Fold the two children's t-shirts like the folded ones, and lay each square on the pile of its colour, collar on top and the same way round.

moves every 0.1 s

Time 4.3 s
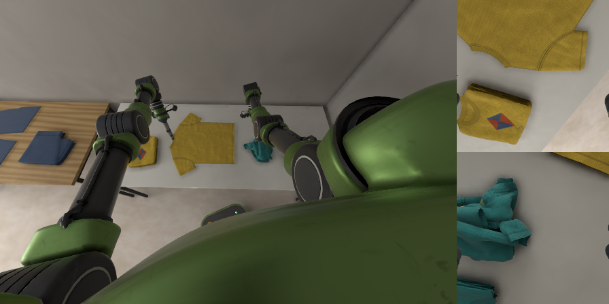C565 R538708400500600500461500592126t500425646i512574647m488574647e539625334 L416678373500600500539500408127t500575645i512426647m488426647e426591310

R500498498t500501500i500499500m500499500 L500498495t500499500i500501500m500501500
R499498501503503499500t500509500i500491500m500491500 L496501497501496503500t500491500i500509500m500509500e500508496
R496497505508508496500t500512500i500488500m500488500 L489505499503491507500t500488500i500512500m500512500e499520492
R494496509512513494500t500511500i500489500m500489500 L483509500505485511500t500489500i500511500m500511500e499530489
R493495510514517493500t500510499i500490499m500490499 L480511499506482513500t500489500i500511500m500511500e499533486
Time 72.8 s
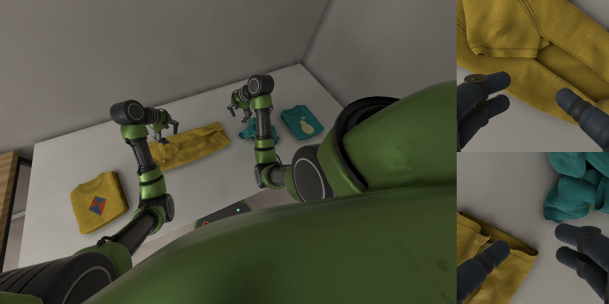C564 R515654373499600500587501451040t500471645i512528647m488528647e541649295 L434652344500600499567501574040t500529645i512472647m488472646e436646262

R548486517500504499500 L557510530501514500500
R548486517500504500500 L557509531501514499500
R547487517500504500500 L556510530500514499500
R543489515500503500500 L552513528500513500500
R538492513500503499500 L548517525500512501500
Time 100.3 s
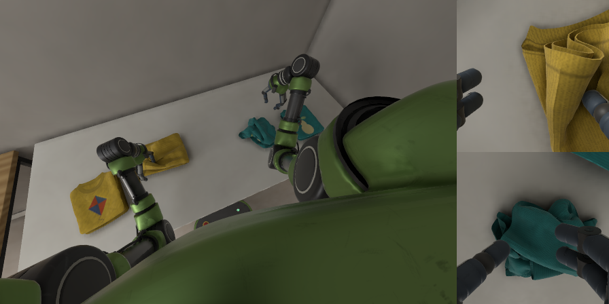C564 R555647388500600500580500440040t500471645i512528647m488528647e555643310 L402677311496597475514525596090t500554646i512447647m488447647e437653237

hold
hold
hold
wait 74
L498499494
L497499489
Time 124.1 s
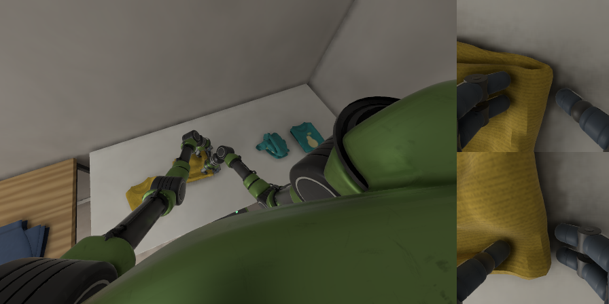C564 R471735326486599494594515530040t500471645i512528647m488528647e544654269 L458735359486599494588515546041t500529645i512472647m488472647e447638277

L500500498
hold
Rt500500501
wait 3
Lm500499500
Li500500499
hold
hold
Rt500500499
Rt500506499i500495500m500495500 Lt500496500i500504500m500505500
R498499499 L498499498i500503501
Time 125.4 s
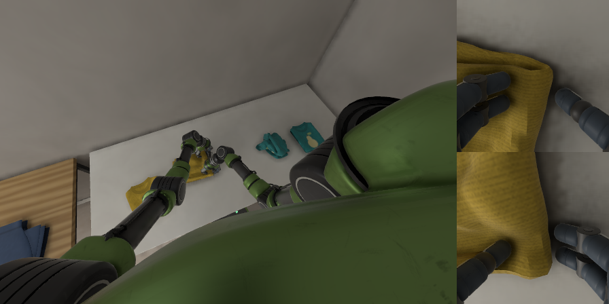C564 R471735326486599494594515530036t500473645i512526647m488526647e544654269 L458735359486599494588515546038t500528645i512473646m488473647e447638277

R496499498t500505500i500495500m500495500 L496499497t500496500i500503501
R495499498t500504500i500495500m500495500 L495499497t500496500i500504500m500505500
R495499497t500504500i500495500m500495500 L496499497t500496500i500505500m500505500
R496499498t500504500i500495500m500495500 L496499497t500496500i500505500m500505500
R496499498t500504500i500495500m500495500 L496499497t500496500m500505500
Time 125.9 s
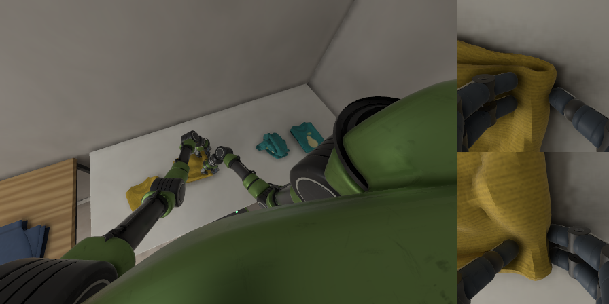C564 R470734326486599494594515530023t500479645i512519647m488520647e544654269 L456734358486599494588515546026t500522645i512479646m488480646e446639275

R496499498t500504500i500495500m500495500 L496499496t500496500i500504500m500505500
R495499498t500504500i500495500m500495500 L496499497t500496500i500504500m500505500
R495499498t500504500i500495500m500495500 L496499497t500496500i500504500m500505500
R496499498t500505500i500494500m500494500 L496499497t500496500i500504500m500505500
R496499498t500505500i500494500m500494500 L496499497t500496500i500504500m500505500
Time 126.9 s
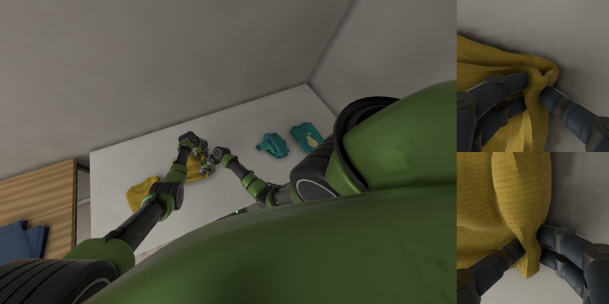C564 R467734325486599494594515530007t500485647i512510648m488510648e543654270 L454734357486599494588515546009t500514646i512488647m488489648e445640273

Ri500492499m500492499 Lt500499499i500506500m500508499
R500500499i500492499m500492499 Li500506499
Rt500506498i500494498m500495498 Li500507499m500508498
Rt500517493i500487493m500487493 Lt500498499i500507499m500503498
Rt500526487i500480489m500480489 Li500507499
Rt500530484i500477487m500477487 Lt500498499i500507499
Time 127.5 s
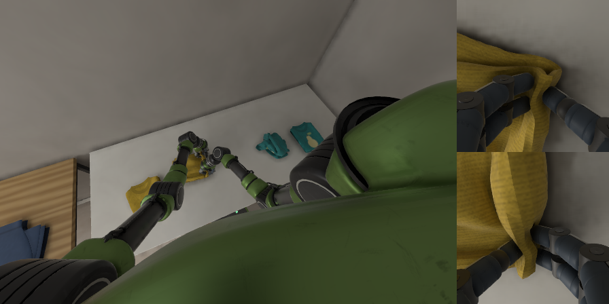C564 R467734325486599494594515530003t500485646i512505647m488506647e543654270 L453734357486599494588515546007t500517646i512493648m488492647e445640273

Lt500491497i500507497m500509497
Lt500481492i500514492m500516493
Lt500473486i500521488m500522489
Lt500473486i500521488m500522488
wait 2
R493488496 L493489496
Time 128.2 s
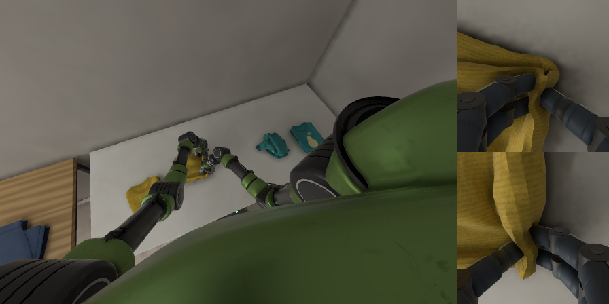C564 R467734325486599494594515530003t500486645i512505647m488506647e543654270 L453734356486599494588515546002t500514645i512495647m488494647e445640273

R485476493500501498500 L486477493501499499500
R479466490501501498500 L479466490501499498500
R476462489501501497500 L476461489501499497500t500476487
R476461489501501497500 L475460489501499497500
R476460489501501497500 L476461489501499497500
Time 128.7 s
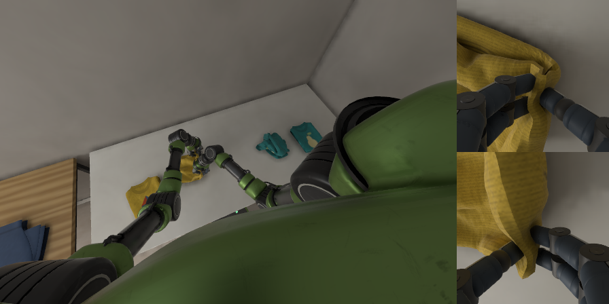C564 R459721322489599496595512529003t500486645i512505647m488506647e543654270 L445721353489599496587512547002t500513645i512495647m488494647e442645264

R475461489501501497500 L475462489501499497500
R474462488501501497500 L474462489502498497500
R473462488501502496500 L473463488502498496500
R473463487502502496500 L473463487502498496500
R473463487502502496500 L473463487502499495500
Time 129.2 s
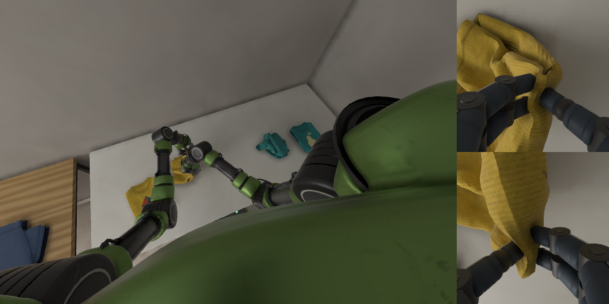C564 R450708318494600497596507528003t500486645i512505647m488506647e539654272 L436708349494600498587506549002t500513645i512495647m488495647e439648256

R473464487502502496500 L473463487502499496500
R473464487502501495500 L473464487501498495500
R473463488502501495500 L472464488501498496500
R474463489502500495500 L472464488502499495500
R476463489502499495500 L472464488502500496500
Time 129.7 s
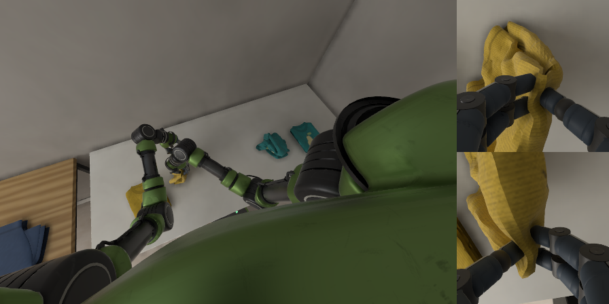C564 R438692313501600501597499526003t500486645i512505647m488506647e530652276 L424692344501600501586499551002t500513645i512495647m488495647e435649253

R477463490502498495500 L473464488502500495500
R478463490502498495500 L473463488502500496500
R478463490502497496500 L473463488502500495500
R478464490502497496500 L473464488502499496500
R479469492503495496500 L473469487503497496500
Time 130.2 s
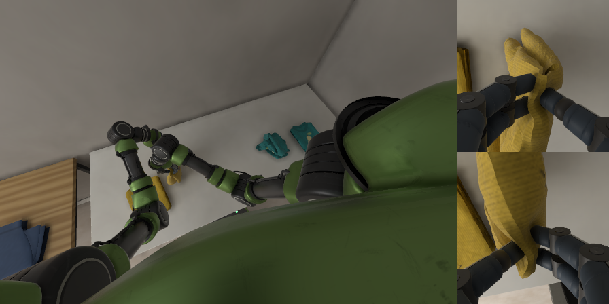C564 R429678310507600504595492529003t500486645i512505647m488506647e518649279 L414678340507600504586492551002t500513645i512495647m488495646e431648254

R480474494503492496500 L473474487503495497500
R482481498503488497500 L472481487503492497500
R484486500503485497500 L473486487503489498500
R485490502503483498500 L473490486503487498500
R486492502503482498500 L473492486503486498500
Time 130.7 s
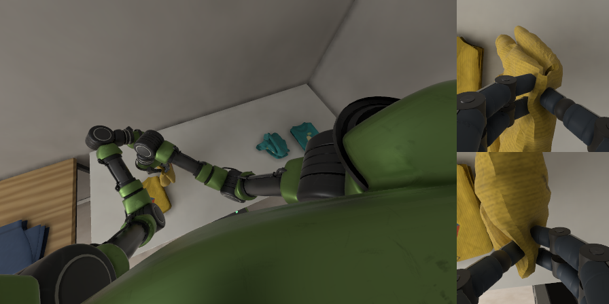C564 R422672309510599509588487545002t500486645i512505647m488506647e508644282 L402671335510599510578486561002t500513645i512495646m488495646e427648251

R486492503503481498500 L472493486503486498500
R486492503503481498500 L472492486503485499500
R486492503503481498500 L472492487503485499500
R486492503503482498500 L473492486503485499500
R486492503503482498500 L473492486503486499500
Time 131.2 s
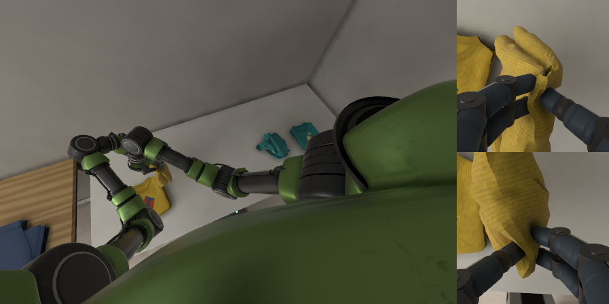C564 R416669311510598516574482565002t500487645i512505647m488506647e501640284 L391669330510598516564481575001t500513645i512495646m488495646e426649247

R486492502503482497500 L473492486503486498500
R486492502503482497500 L472492486503486498500
R486492502503482498500 L472492487504486499500
R486492503502482498500 L472492487504486499500
R486492503502481498500 L473493486504485499500
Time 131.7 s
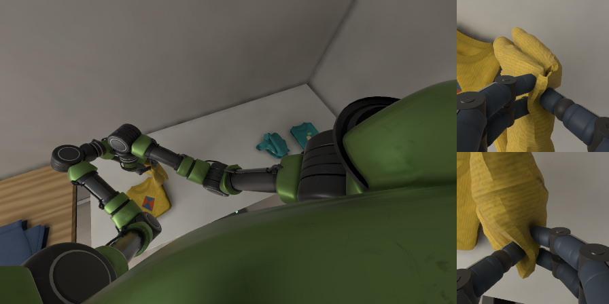C564 R411666312509597522557477579002t500487645i512505647m488506647e493635286 L381666326509597522550477583001t500513644i512495646m488495646e424650244

R485494503503481498500 L475494485503485499500
R484496503503482499500 L478496484503484500500
R482498503504482500500 L480498484503484501500
R481499503504482501500 L482499483504483501500
R480500503504481501500 L483500483504484502500
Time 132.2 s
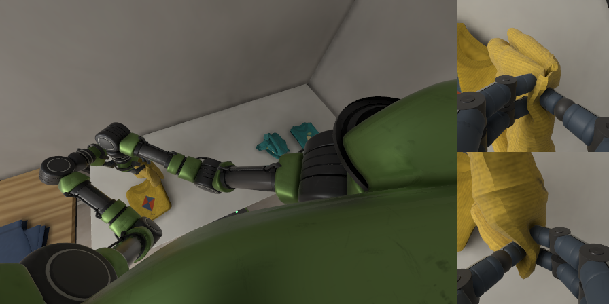C564 R403665314504596528533472590001t500487645i512505647m488506647e486629287 L370665320504596528529472592001t500513644i512495646m488495646e426651239

R480500504504481501500t500526486 L483500483504483502500
R480500504504482501500 L483501483503483502500
R480500504504482501500 L483500483503483501500
R480501504503482501500 L483501483503484501500
R480500504503482501500 L483500483504484502500
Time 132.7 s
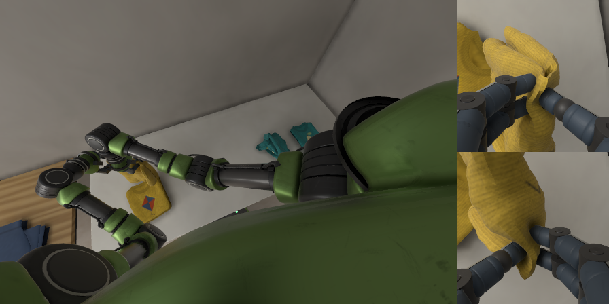C564 R394666316495594533510468594001t500488645i512505647m488506647e480623288 L363666313495594532508468594000t500513644i512495646m488495646e430652234

R480501504504482501500 L483501483504483502500
R480500503504481501500 L483501483504483502500
R480500503504481501500 L483500483504483501500
R481500503504481501500 L483500483504483501500
R481500504504482501500 L483500483504483502500
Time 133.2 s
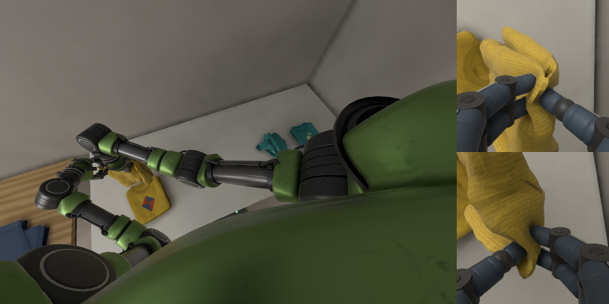C564 R385666318486592535486463592001t500488644i512505647m488506647e474616289 L355666307486592535487463592000t500513644i512495646m488495646e434653230

R480500504504482501500 L483501483503483502500
R480500504504482500500 L483501483503484502500
R481500504503482500500 L484500484503484501500
R487500503502487500500 L489500488503489501500
Rm500478488 L494499493502493501500
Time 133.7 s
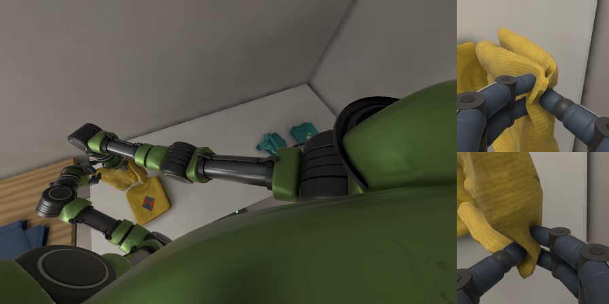C564 R377667320478591535466459585000t500488644i512505647m488506647e467605290 L349667301478591536470459586000t500512644i512495646m488495646e438654228

R500499500501497501500
hold
hold
R502499499
hold
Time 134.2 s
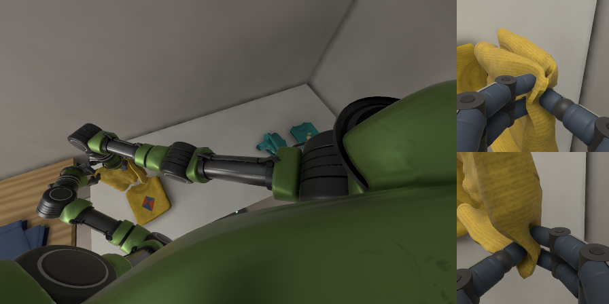C564 R377667320476591535466458584000t500488644i512505647m488506647e467605290 L348667301477590536469458585000t500512644i512495646m488495646e438654228

hold
L502499500
L503499500
hold
hold
hold
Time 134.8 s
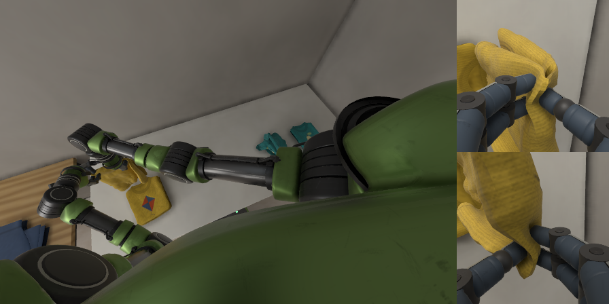C564 R377667320476591535466458584000t500488644i512505647m488506647e467604290 L348667301477590536469458585000t500512644i512495646m488495646e439654227

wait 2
R498500505504500503500 L497500505504500503500
R494501511509500506500 L494502511509500506500
R491503516513500508500 L491504516513500508500
R490504517515500509500 L490504518514500509500
R490505517515500509500 L489506517514500509500
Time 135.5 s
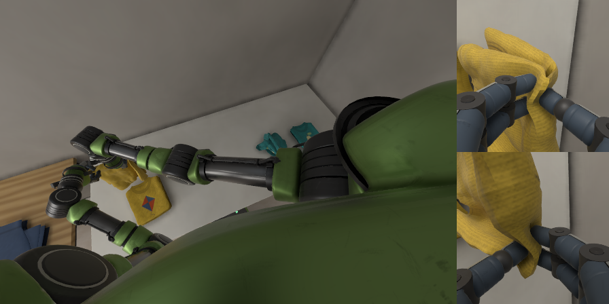C564 R374668324471584545469447579000t500488644i512505647m488506647e468607289 L346668305471584545472447580000t500512644i512495646m488495646e440654227

R491509515514500509500 L490509516514500509500
R493515513512499509500 L492515512513500509500
R496520509511499508500 L495520508511499508500
R501521502509499506500 L500521501509499506500
R505519494506500504500 L504519495506499504500
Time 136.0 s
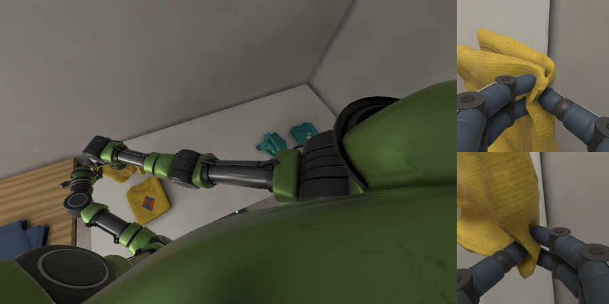C564 R370674329462572558475432569000t500488644i512505647m488506647e471612287 L342674311462572558479432571000t500513644i512495646m488495646e443654225

R510514487 L509515487504500502500
R514511482502500501500 L513512481
R516510478501500501500 L516510478501500501500
R517509476 L517508477
R517509476 L517508477
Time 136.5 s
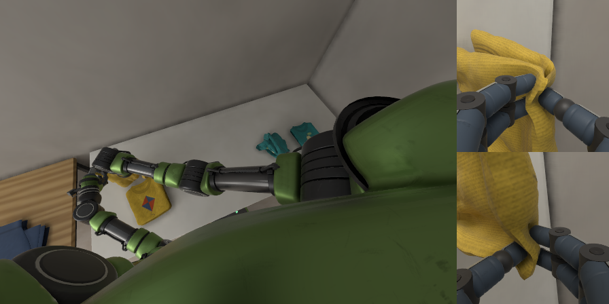C564 R374679323460570560477429567000t500488644i512505647m488506647e477621283 L346679304460569560480430568000t500513644i512495646m488495646e450654222

R517509477 L516509477
R516510477 L516511477
R516512477 L515512477
R515513478 L516513478
R515513478 L515512478
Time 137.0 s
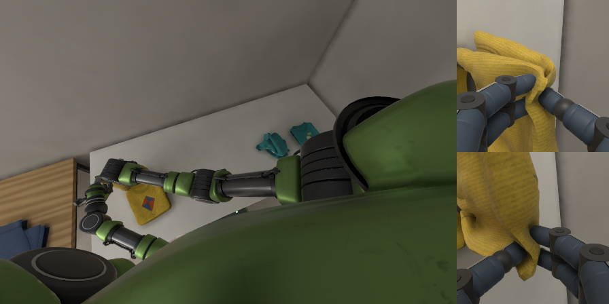C564 R380683315460570560477429567000t500488644i512505647m488506647e484629278 L351683296460569560480430568000t500513644i512495646m488495646e458653219

R516513478 L516513478
R516513478 L515512478
R516513478 L516513478
R515512479 L515512479
R511508485 L511509485
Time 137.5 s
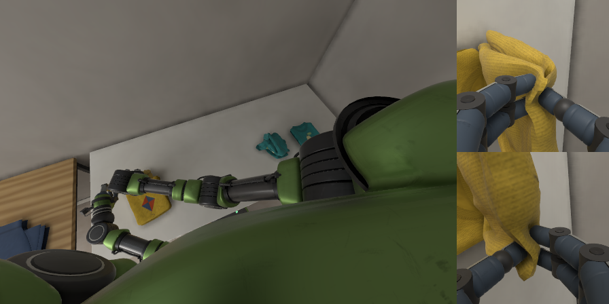C564 R386689306460570560477429567000t500488644i512505647m488506647e490635274 L357689287460569560480430568000t500513644i512495646m488495646e466651219

hold
R503501496 L503501497
hold
hold
hold
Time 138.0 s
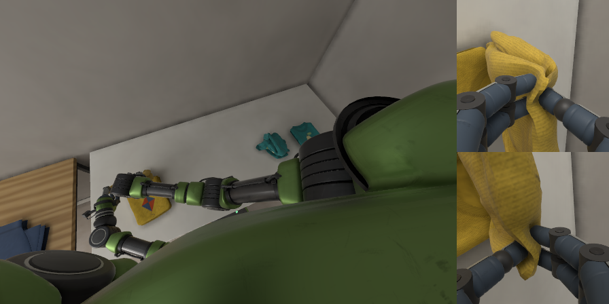C564 R387690304460570560477429567000t500488644i512505647m488506647e491636273 L359690285460569560480430568000t500513644i512495646m488495646e467651219

L502499499
hold
R503499500 L502499499
L502499499
hold
R502499499
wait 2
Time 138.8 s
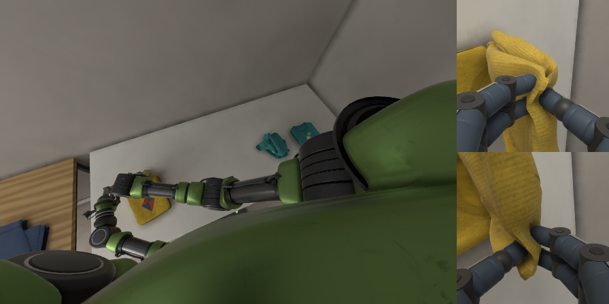C564 R387690304460570560477429567000t500488644i512505647m488506647e492636273 L359690285460569560480430568000t500513644i512495646m488495646e468651219

R505504493 L505505493
R509510487 L509511487
R513516482 L513516481
R515518480 L515518480
R516519479 L515518479
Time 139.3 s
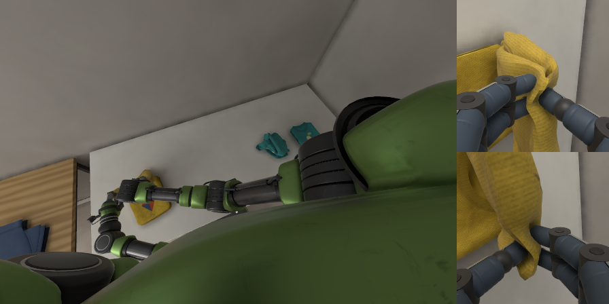C564 R391695299460569560477429567000t500488644i512505647m488506647e495638271 L362695280460569560480429568000t500513644i512495646m488495646e471650220

R515519479 L515518480
R515519479 L514519480
R514519480 L514519480
R514519479 L514519479
R514519480 L514519480
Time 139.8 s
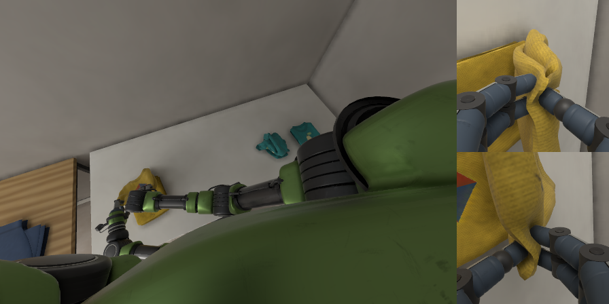C564 R396703291460569560477429567000t500488644i512505647m488506647e500642268 L367703272460569560480429568000t500513644i512495646m488495646e475649223

R514520481 L514520481501500501500
R514522482 L513522482502500501500
R513523483499500499500 L513523482503500502500
R512522482 L512523482503500502500
R512522482 L512523482503500502500
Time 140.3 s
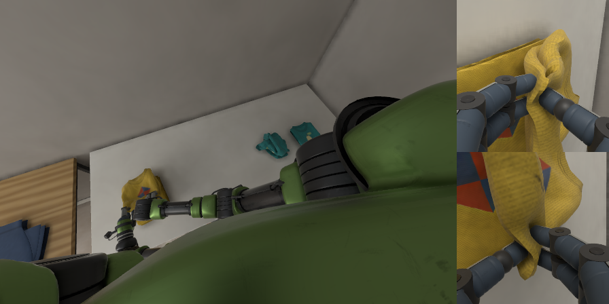C564 R400712284461570560477430567000t500488644i512505647m488506647e503643266 L372712265459566562482427566000t500513644i512495646m488495646e475649228

R513523482 L512523482503500502500
R513523482 L513523483503500502500
R513522484499500500500 L512521484503500502500
R509515488 L509515488
hold
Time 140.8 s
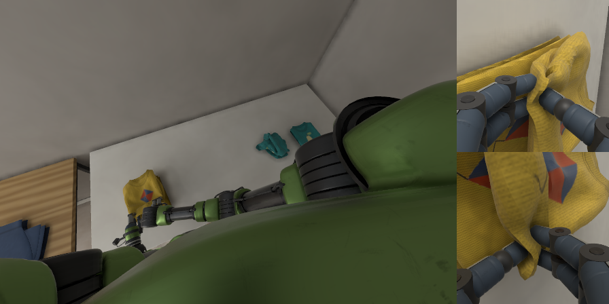C564 R404720278461571559477430568000t500488644i512505647m488506647e505644264 L376720259457563565484424563000t500513644i512495646m488495646e471650233

L503503497
hold
hold
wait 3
L500499500
hold
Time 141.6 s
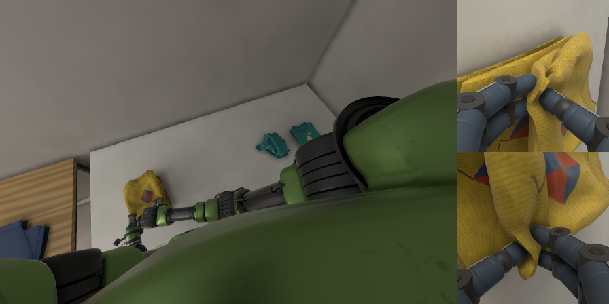C564 R405721277461571559476431568000t500488644i512505647m488506647e505644264 L376721259457563565484424563000t500513644i512495646m488495646e470650233

hold
hold
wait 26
B496499500
B487497500
B477496500
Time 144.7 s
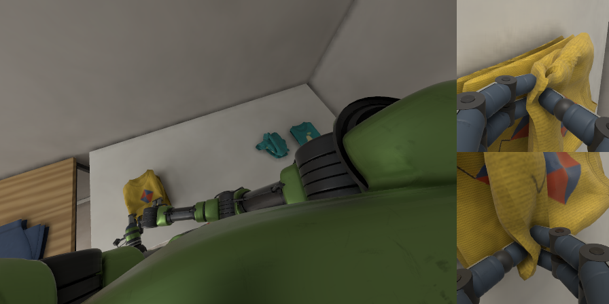C565 R405721277461571559476431568000t500488644i512505647m488506647e506644262 L376721258458563565483424563000t500513644i512495646m488495646e471650231

L503498497 B476496500
hold
hold
R498502505
hold
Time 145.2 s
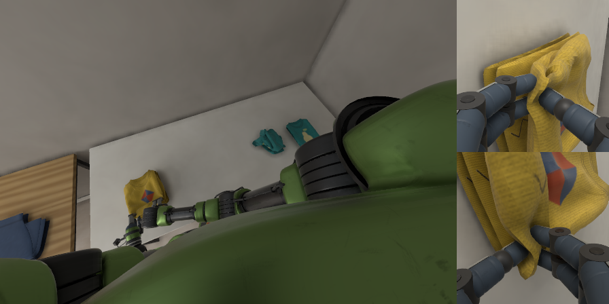C564 R404720279461570559477430567000t500489644i512505647m488506647e503644267 L375720260457562565484424562000t500513644i512495646m488495646e468650236

hold
hold
hold
hold
hold
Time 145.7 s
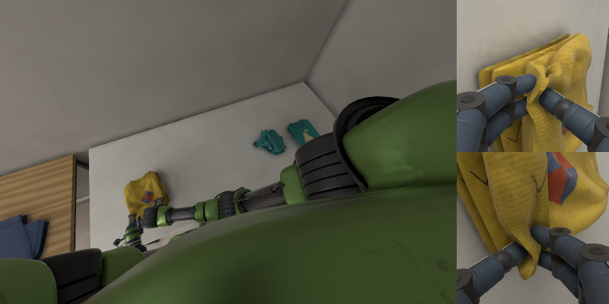C564 R405720277461571559477430568000t500489644i512505647m488506647e505644264 L376721259457563565484424563000t500513644i512495646m488495646e470650233

hold
hold
hold
hold
hold
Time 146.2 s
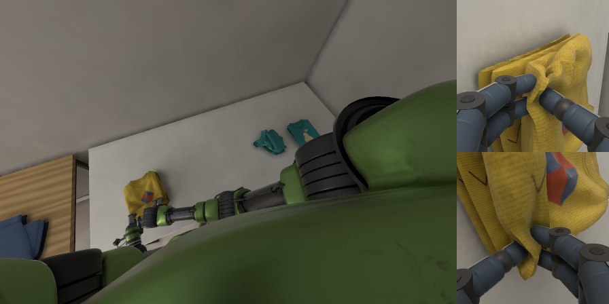C564 R405721277461571559476431568000t500489644i512505647m488506647e505644263 L376721258457563565484424563000t500513644i512495646m488495646e470650233

R502503499 L502502499
R502506500 L502505500501500501500
R502509500 L502508500
R502509500501500500500 L502509500502500501500
R502507500
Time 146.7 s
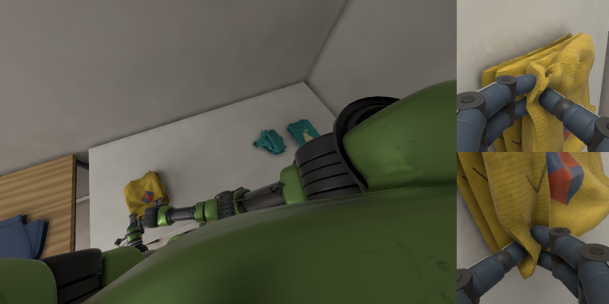C564 R405723277461571559476431568000t500489644i512505647m488506647e504644264 L376723259457562565484424562000t500513644i512495646m488495646e469650233

hold
hold
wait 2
R500500501t500524487i500478488 Lt500477488i500519490m500520490
R500499502t500515493i500488493m500488493 L501498501t500485493i500510494m500510494
R500498503t500498499i500506498m500506498 Lt500501499i500493499m500493499
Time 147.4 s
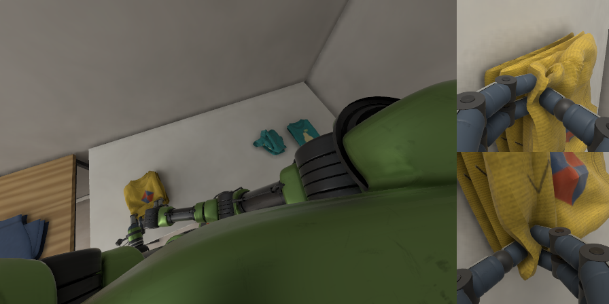C564 R405724277461570559477430567000t500488644i512505647m488506647e504644263 L376724259457561566484423562000t500513644i512495646m488495646e468651233

Rt500486501i500518499m500518499 L501497502t500513501i500480500m500480500
R500498503t500483502i500521500m500520500 L501497502t500516502i500479500m500479500
R500497502t500483502i500520500m500519500 L501497502t500516502i500482500m500481500
R500497502t500493501i500509500m500508500 L501497502t500507501i500492501m500489501
R500497502i500502500m500502500 L501497502t500501500i500498500m500491501
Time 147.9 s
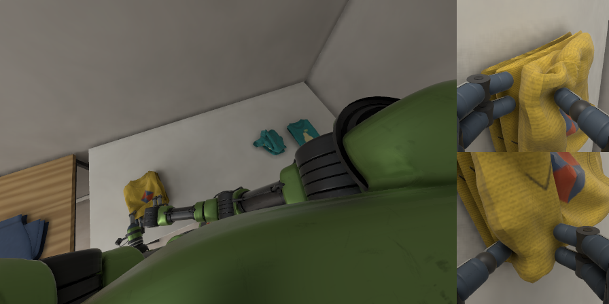C564 R405723278461570559476430567036t500473645i512526647m488526646e504644264 L376723259457561566484423562035t500528646i512475646m488478645e469650232

R501498502i500499500 L500498502m500493502
R500497502t500505499i500497500m500497500 L500498502m500493502
Rt500509498i500494499m500494499 L500497502
R500497502t500509498i500493499m500494499 L500497502m500494502
Ri500495499
